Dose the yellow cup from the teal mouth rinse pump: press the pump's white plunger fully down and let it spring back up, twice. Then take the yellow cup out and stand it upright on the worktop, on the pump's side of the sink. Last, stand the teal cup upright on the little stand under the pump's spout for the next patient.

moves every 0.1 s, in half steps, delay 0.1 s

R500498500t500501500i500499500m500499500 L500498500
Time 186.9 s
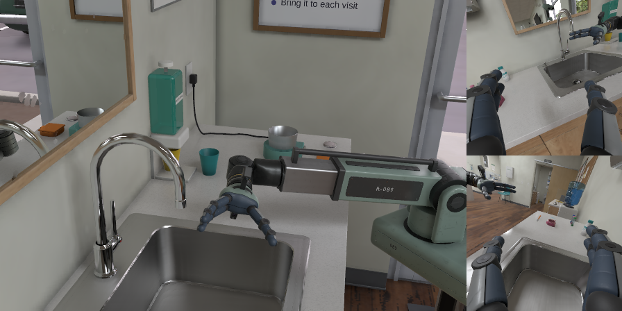C525 R506644473497508400404472501126t500425646i512574647m488574647e533643537 L560643387411507545545531584126t500575645i512426647m488426647e627642381

R499500513501504499500t500512500i500488500m500488500
R499502534504510498500
R498506567508520497500t500511499i500489499m500489499
R497510598511530494500t500507499i500490499m500490499
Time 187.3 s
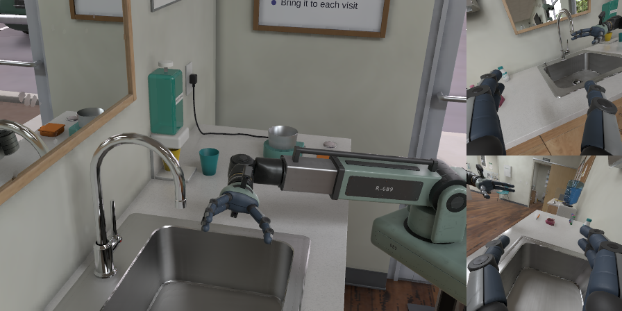C525 R506645476494509401404473503110t500436646i512563647m488563647e533642538 L560643387411507545545531584126t500575645i512426647m488426647e627642381

R495512623514538491500t500506500i500489500m500489500
R494514639515542489500t500506500i500488500m500488500
R493514646516546488500t500506500i500495500m500495500
R493514649515546487500t500507500i500495500m500495500
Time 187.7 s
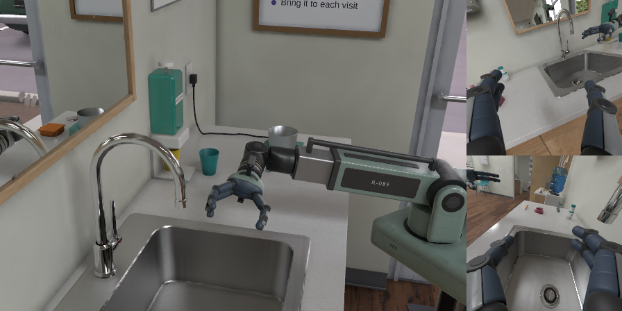C525 R504647495475517405405476520090t500443646i512550647m488550647e543641550 L560643387411507545545531584126t500575645i512426647m488426647e627642381

R493516649515546487500t500508500i500497500m500497500
R492514648514546485500t500499500i500496500m500496500
R492516648515546484500t500508501i500489500m500489500
R492516648513546482500t500503500i500499500m500499500
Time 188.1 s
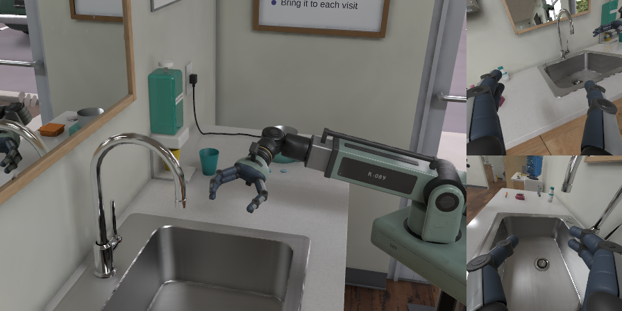C525 R503650519454526415411481542081t500449646i512546647m488546647e554639564 L560643387411507545545531584126t500575645i512426647m488426647e627642381

R492516648512548484500t500503500i500499500m500499500
R492514648511548483500t500500499i500504500m500504500
R493516646508550483500
R492516645508550483500
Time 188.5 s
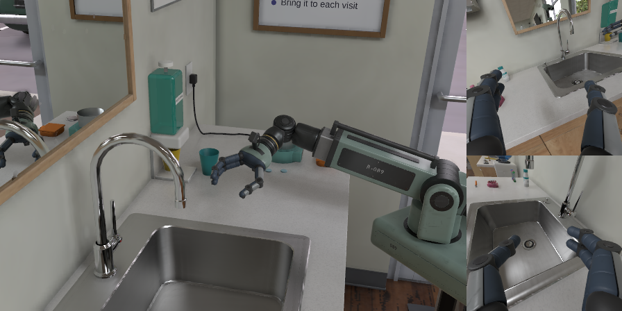C525 R501653542437536431423485562075t500452646i512544647m488544647e561636575 L560643387411507545545531584126t500575645i512426647m488426647e627642381

R494516642506550481500
R496514637505550483500
R498516632505550483500
R500516627504550484500
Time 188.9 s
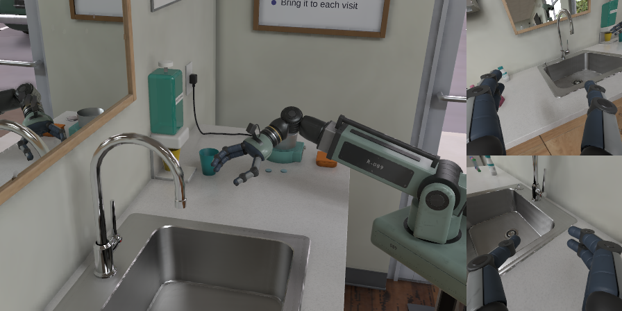C525 R500656565425545451441490580076t500453645i512546647m488546647e567635583 L560643387411507545545531584126t500575645i512426647m488426647e627642381

R501516623501552484500
R502516619499552486500
R503516615498552487500
R507516610500552489500
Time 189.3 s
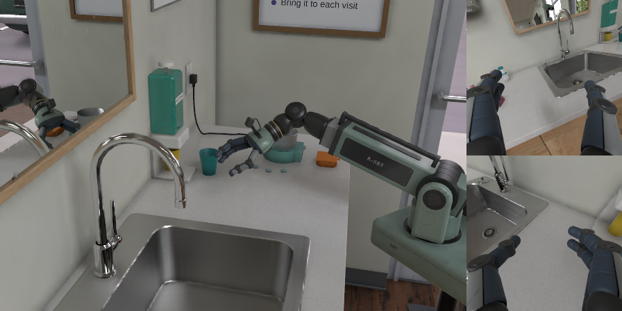C525 R500659585419552473465494593076t500453645i512546647m488546647e570634589 L560643387411507545545531584126t500575645i512426647m488426647e627642381

R509518606498552490500
R510518602497554492500
R511518597495554493500
R514518594497554494500
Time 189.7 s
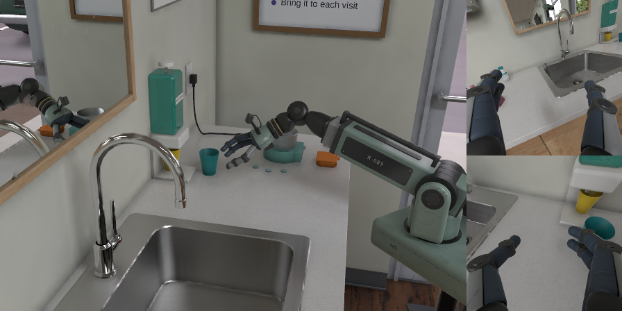C525 R501662603417556495492497600076t500453645i512546647m488546647e572634592 L560643387411507545545531584126t500575645i512426647m488426647e627642381

R515518593497552494500
R516518589496550496500
R514516576497544497500
R512514560497538500500
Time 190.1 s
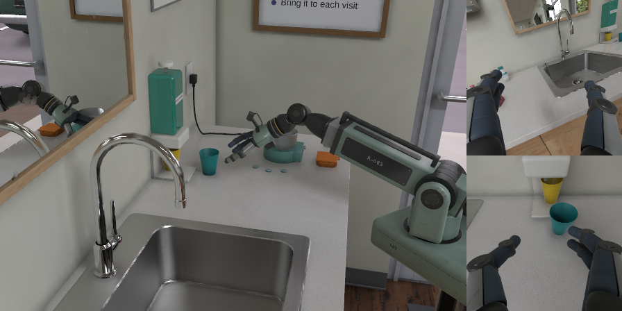C525 R504665618420558516520499598076t500453645i512546647m488546647e572635594 L560643387411507545545531584126t500575645i512426647m488426647e627642381

R509508541499526499500
R505504524
hold
hold
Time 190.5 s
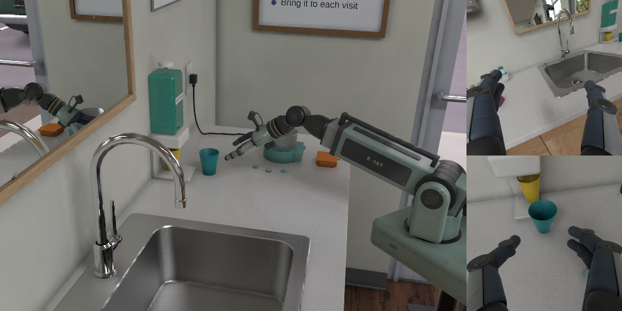C525 R505667625424559527533500594076t500453645i512546647m488546647e572636594 L560643387411507545545531584126t500575645i512426647m488426647e627642381

R500498500
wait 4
R499496499
hold
hold
hold
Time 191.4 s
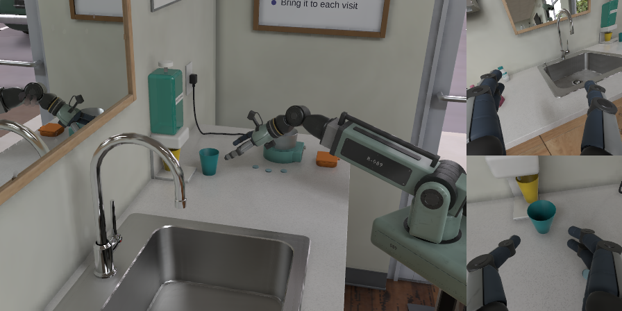C525 R505666625424559527533500594076t500453645i512546647m488546647e572636595 L560643387411507545545531584126t500575645i512426647m488426647e627642381

R487510502
R473520505
R455536510
R442544512
R437546515
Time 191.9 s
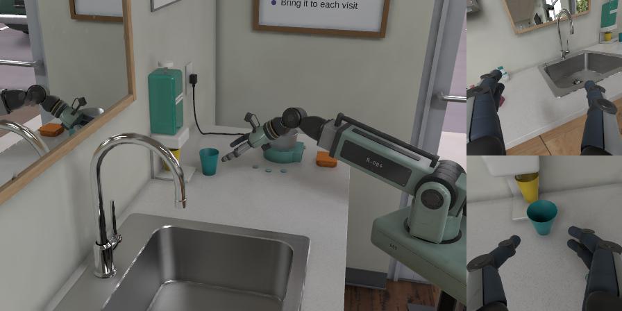C525 R502669626424559527533500594076t500453645i512546647m488546647e569638595 L560643387411507545545531584126t500575645i512426647m488426647e627642381

R438542517t500505500i500496500m500496500
R444534516t500504500i500497500m500497500
R451526515t500505500i500496500m500496500
R458520513t500505500i500495500m500495500
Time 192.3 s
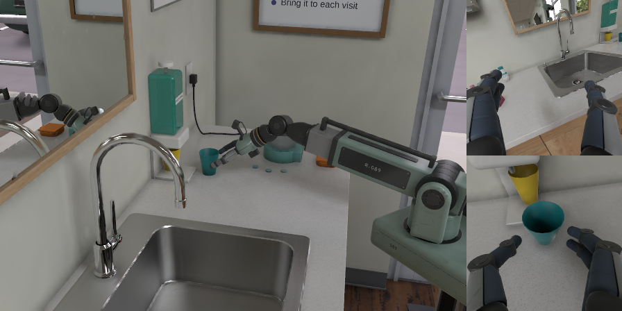C525 R492676628424559527533500594071t500456645i512544647m488544647e560643598 L560643387411507545545531584126t500575645i512426647m488426647e627642381

R465516511t500505500i500495500m500495500
R476510508t500502500i500498500m500498500
Rt500506500i500496500m500496500
Rt500502500i500498500m500498500
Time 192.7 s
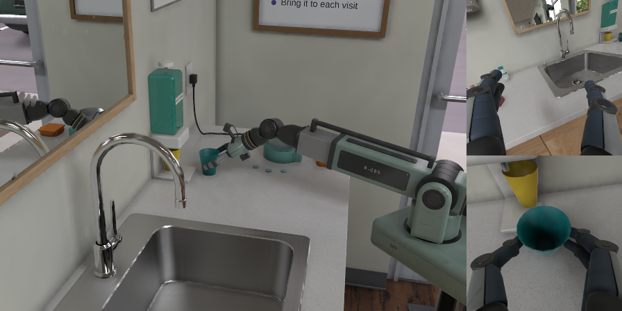C525 R486679630424559527533500594062t500460645i512539647m488539647e554645601 L560643387411507545545531584126t500575645i512426647m488426647e627642381

Rt500505500i500495500m500495500
Rt500505500i500495500m500495500
Ri500495500m500495500
Rt500505500i500495500m500495500
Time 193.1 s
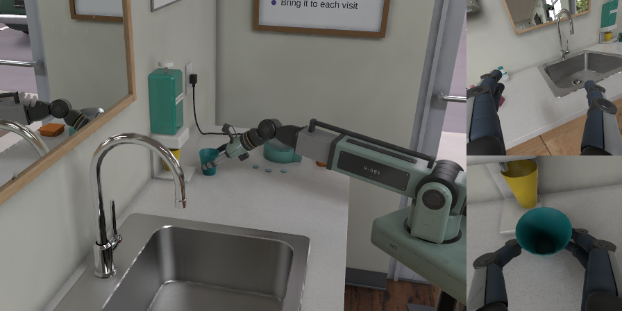C525 R486679630424559527533500594053t500465645i512535647m488535647e553646601 L560643387411507545545531584126t500575645i512426647m488426647e627642381

Rt500499500i500500499m500495500
Rt500499500m500495500
Rt500502500i500498500m500499500
Rt500507499i500495500m500498499
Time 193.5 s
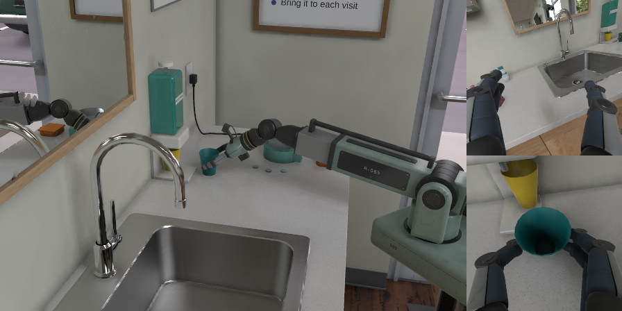C525 R486679630424559527533500594050t500465646i512534646m488531647e553646601 L560643387411507545545531584126t500575645i512426647m488426647e627642381

Rt500511498i500493500m500496499
Rt500511498i500493499m500494499
Ri500492499m500493499
R500490500
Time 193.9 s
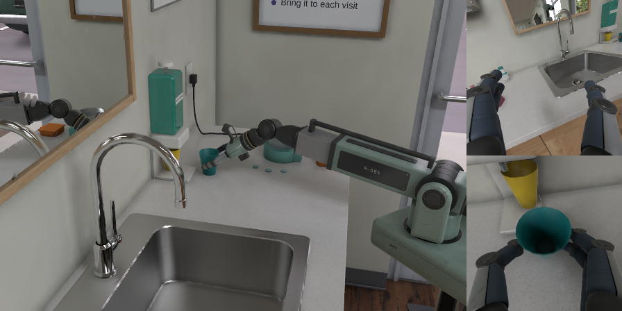C525 R486679630424559527533500594046t500469645i512533647m488531647e553646601 L560643387411507545545531584126t500575645i512426647m488426647e627642381

R500484500
R500484500
hold
hold
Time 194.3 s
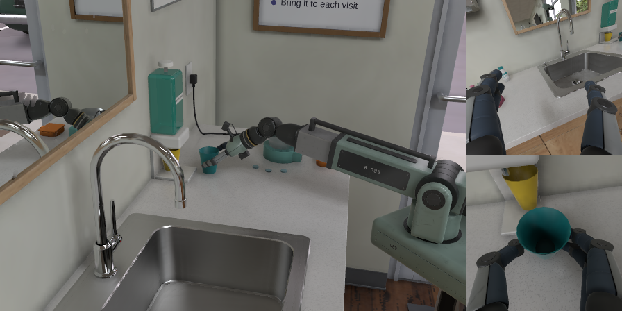C525 R486678631424559527533500594045t500469645i512533647m488530647e553644601 L560643387411507545545531584126t500575645i512426647m488426647e627642381

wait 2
R502496510500502500500
R505494524500504500500
R510494545500508500500
R514494562500510500500
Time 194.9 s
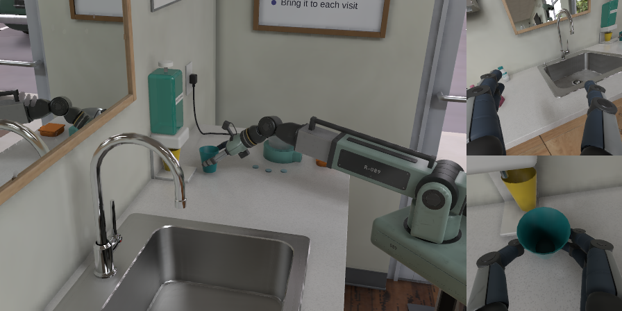C525 R486677632424559527534500594045t500469645i512532647m488530647e553644602 L560643387411507545545531584126t500575645i512426647m488426647e627642381

R517496570500510500500
R517500573500510500500
R514508559500508500500
R510516542501506501500
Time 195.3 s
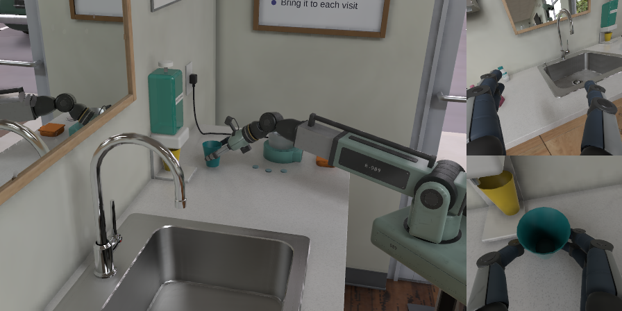C525 R488677642426559531539500592045t500469645i512532647m488530647e554643608 L560643387411507545545531584126t500575645i512426647m488426647e627642381

R507516522501504501500
R505512510t500506499i500494499m500496499
R502508504500502500500t500502500i500498500m500498500
R500504500t500499500i500501500m500501500
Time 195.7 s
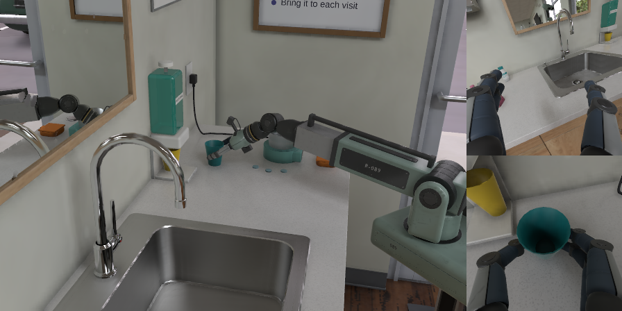C525 R490679647426558533541500591045t500469645i512532647m488530647e555646612 L560643387411507545545531584126t500575645i512426647m488426647e627642381

Rt500497500i500503500m500503500
Rt500495500i500506500m500505500
Rt500491500i500508500m500509500
Rt500494500i500504500m500507500
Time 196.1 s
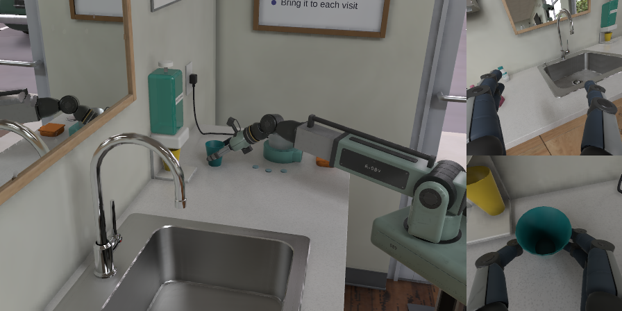C525 R490680648426559534542500591051t500466646i512535647m488533647e554646612 L560643387411507545545531584126t500575645i512426647m488426647e627642381

hold
hold
hold
R518488492t500493500i500507500m500507500
R535478483
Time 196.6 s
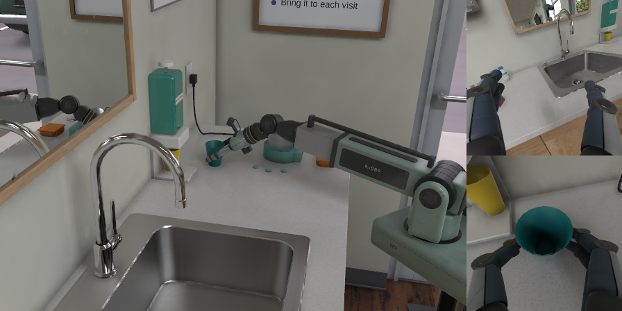C525 R490680647426559534542500591062t500460646i512539647m488539647e554646612 L560643387411507545545531584126t500575645i512426647m488426647e627642381

R558464469
R569454455502500504500
R555446428506504511500
R527446405511510521500
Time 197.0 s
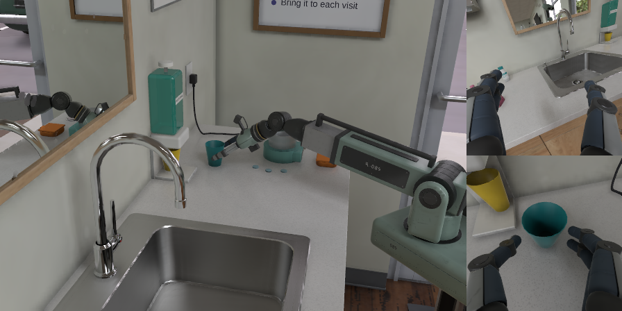C525 R497676644426558534542500591075t500454646i512546647m488545647e561643608 L560643387411507545545531584126t500575645i512426647m488426647e627642381

R479456393514510526500
R438470396514506529500
R406488416514500529500
R390502439512496528500
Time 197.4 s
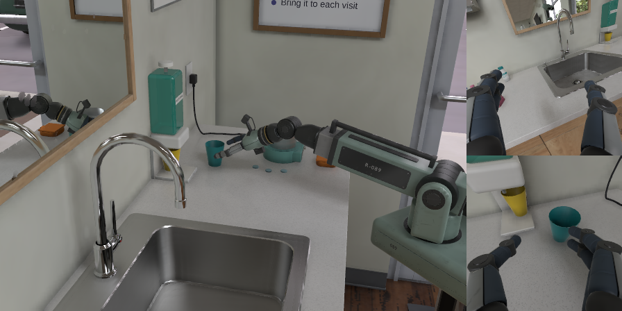C525 R497668629422547541546500589075t500453646i512546647m488546647e566643591 L560643387411507545545531584126t500575645i512426647m488426647e627642381

R398510460511494524500
R416510477508494518500
R447508487
R473504494503496506500
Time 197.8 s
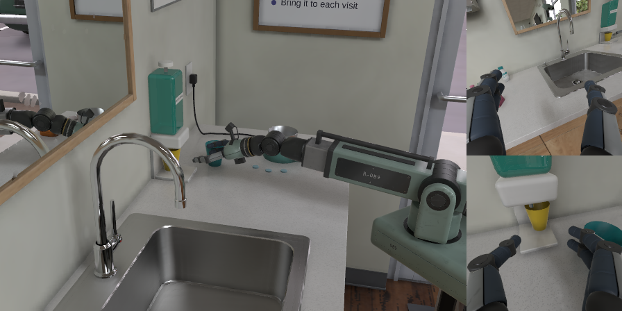C525 R481669621416534542544500590075t500453646i512546647m488546647e555650586 L560643387411507545545531584126t500575645i512426647m488426647e627642381

R490500496
hold
hold
hold
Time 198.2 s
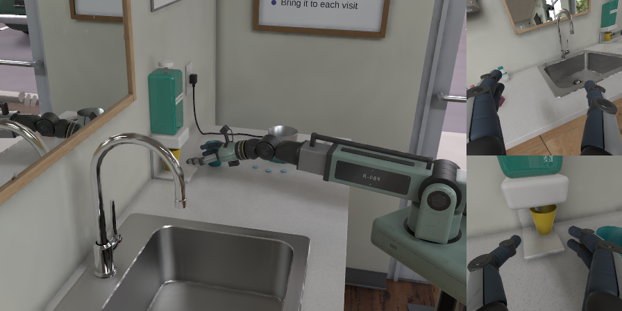C525 R477669621414531541543500590075t500453646i512546647m488546647e552651586 L560643387411507545545531584126t500575645i512426647m488426647e627642381

R485504508
R468510514
R446516523
R431522531
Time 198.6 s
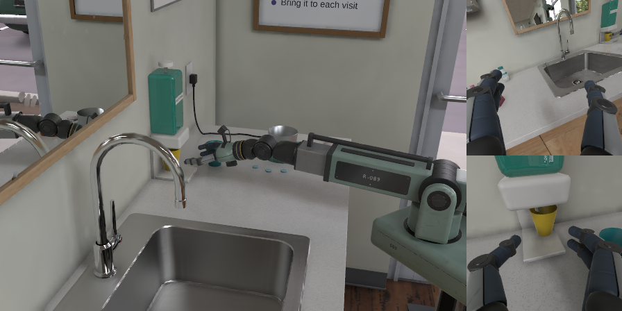C525 R473671622414531541543500590075t500453646i512546647m488546647e549652588 L560643387411507545545531584126t500575645i512426647m488426647e627642381

R423524533
R425524534t500504500i500496500m500496500
R432520530i500498500m500497500
R443516526t500504500i500496500m500496500
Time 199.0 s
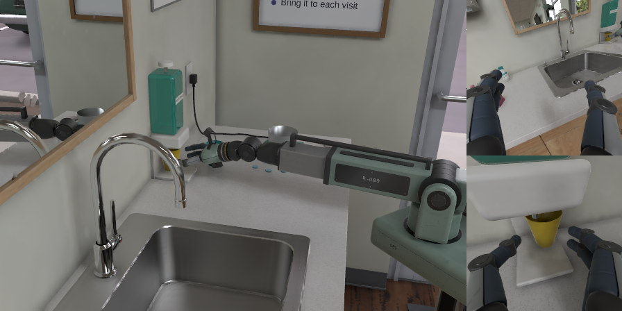C525 R463674627414531541543500590072t500455646i512545647m488544647e540655592 L560643387411507545545531584126t500575645i512426647m488426647e627642381

R451514523t500505500i500495500m500495500
R461510519m500495500
R472506512t500504500i500495500m500496500
Rt500503500i500497500m500497500
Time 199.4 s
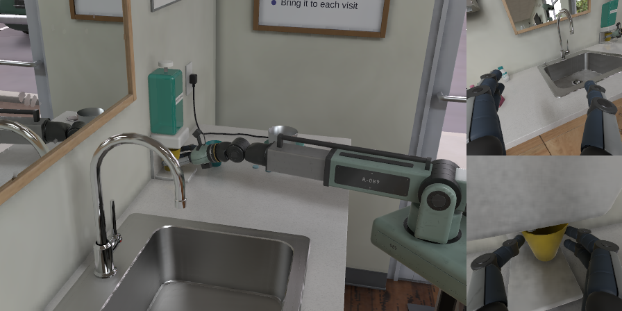C525 R455677631414531541543500590063t500460646i512540647m488539647e531657596 L560643387411507545545531584126t500575645i512426647m488426647e627642381

Rt500501500i500499500m500499500
Rt500504500i500497500m500497500
Rt500505500i500495500m500495500
Rt500505500m500495500
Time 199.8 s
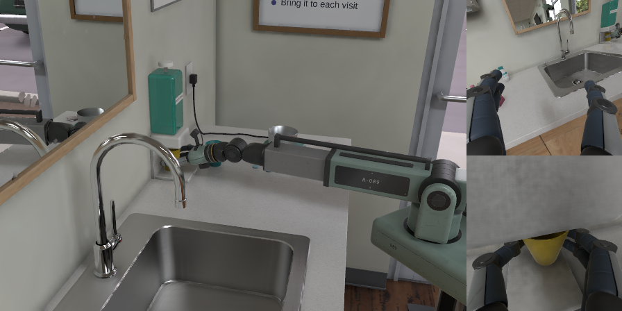C525 R454677631414531541543500590057t500463646i512537647m488537647e529657596 L560643387411507545545531584126t500575645i512426647m488426647e627642381

Rt500505500i500495500m500495500
Rt500505500i500495500m500495500
Rt500500499i500499500m500495500
Rt500501500m500499500
Rt500505499i500496499m500498499
Rt500510499i500494499m500496499
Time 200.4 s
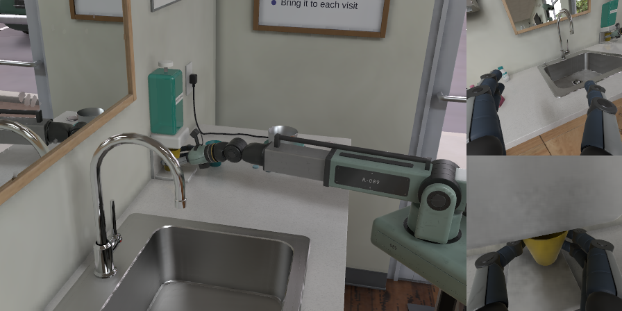C525 R454677631414531541543500590049t500466646i512534647m488531647e529657596 L560643387411507545545531584126t500575645i512426647m488426647e627642381

Rt500511498i500493499m500494499
Ri500493499
R500494500i500491499m500492499
R500492500
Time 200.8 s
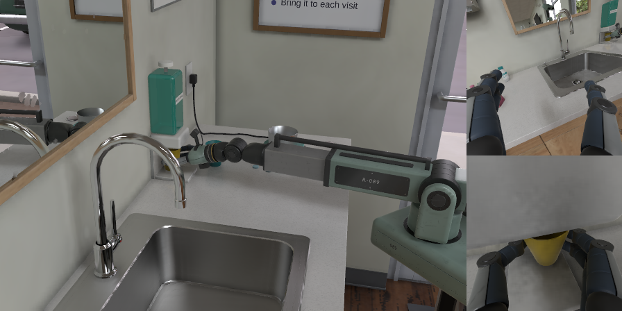C525 R454677631414531541543500590046t500469645i512533647m488531647e529657596 L560643387411507545545531584126t500575645i512426647m488426647e627642381

hold
R501494499
hold
hold
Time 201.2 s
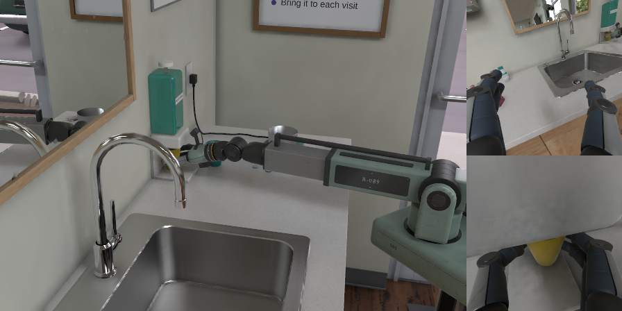C525 R454676631414531541543500590045t500469645i512532647m488530647e529657596 L560643387411507545545531584126t500575645i512426647m488426647e627642381

hold
R508498494
R516498488
R526498481
R530498476
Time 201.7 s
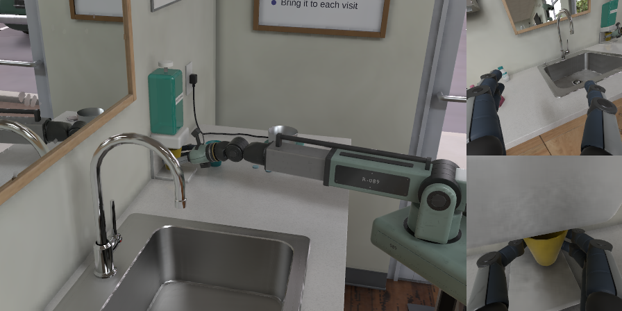C525 R455676630414531541543500590045t500469645i512532647m488530647e530657596 L560643387411507545545531584126t500575645i512426647m488426647e627642381

R530502476
R526504481
R518506487
R510506493t500507499i500495499m500496499
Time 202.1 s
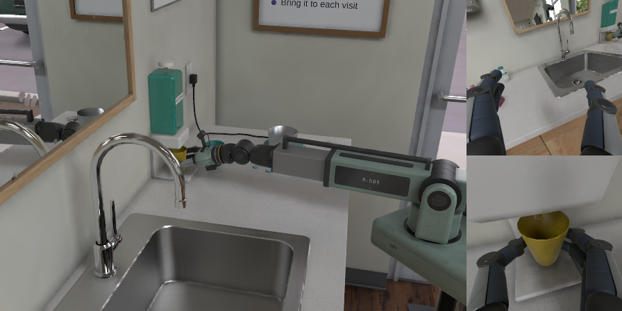C525 R460677627414531541543500590045t500469645i512532647m488530647e535657593 L560643387411507545545531584126t500575645i512426647m488426647e627642381

Rt500502500i500498500m500499500
Rt500499500i500501500m500501500
Rt500497500i500503500m500503500
Rt500495500i500505500m500505500
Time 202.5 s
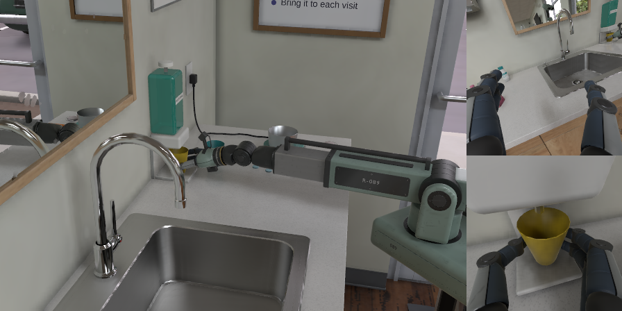C525 R460677626414531541543500590047t500468646i512533647m488531647e536658592 L560643387411507545545531584126t500575645i512426647m488426647e627642381

Rt500491500i500508500m500509500
Rt500493500i500505500m500507500
Rt500496500
hold
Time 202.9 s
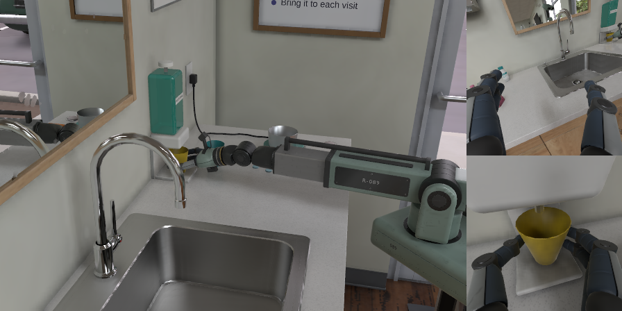C525 R460677626414531541543500590062t500460646i512539647m488538647e536658592 L560643387411507545545531584126t500575645i512426647m488426647e627642381

hold
R519494491
R540488480
R568480467
R583468460t500506500i500494500m500494500
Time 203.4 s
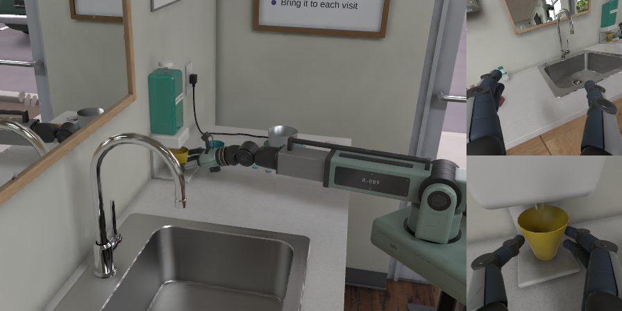C525 R464677625414531541543500590062t500460646i512539647m488539647e538657591 L560643387411507545545531584126t500575645i512426647m488426647e627642381

R578438463t500512500i500488500m500488500
R562404471499498499500t500512500i500488500m500488500
R539374481t500512500i500487500m500488500
R524356489499496499500t500513500i500487500m500487500
